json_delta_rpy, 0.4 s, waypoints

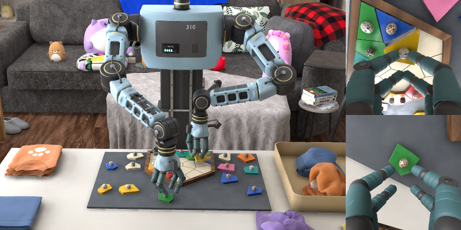R 544 -33 856, 6 4 -100, -55 83 0, 24, tips 19 -20 131, 19 20 131, -19 20 131, -19 -20 131. L 290 64 864, 3 -7 -100, 92 40 0, 11, tips 19 14 131, 19 -13 131, -19 -6 128, -19 6 128. Base. Camera 2037 26 1755, -92 -3 -39, -3 100 0

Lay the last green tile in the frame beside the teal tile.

{"right": {"position": {"x": 0.8, "y": 1.1, "z": -21.1}, "rotation": {"roll": -0.1, "pitch": 0.0, "yaw": 0.3}, "thumb": {"thumb_x": 0.0, "thumb_y": -0.7, "thumb_z": 0.1}, "index": {"index_x": 0.0, "index_y": -0.2, "index_z": 0.0}, "middle": {"middle_x": 0.0, "middle_y": 0.3, "middle_z": 0.1}, "ring": {"ring_x": 0.0, "ring_y": -0.3, "ring_z": 0.1}}, "left": {"position": {"x": 0.6, "y": -1.2, "z": -19.1}, "rotation": {"roll": -0.3, "pitch": -0.6, "yaw": -1.0}, "grip": 0.00, "thumb": {"thumb_x": -0.1, "thumb_y": -10.6, "thumb_z": -3.9}, "index": {"index_x": 0.0, "index_y": 16.0, "index_z": -7.0}, "middle": {"middle_x": 0.0, "middle_y": 7.9, "middle_z": -4.5}, "ring": {"ring_x": 0.0, "ring_y": -7.9, "ring_z": -4.5}}, "base": {"forward": -0.2, "left": 0.2, "turn_left": 0.0}}
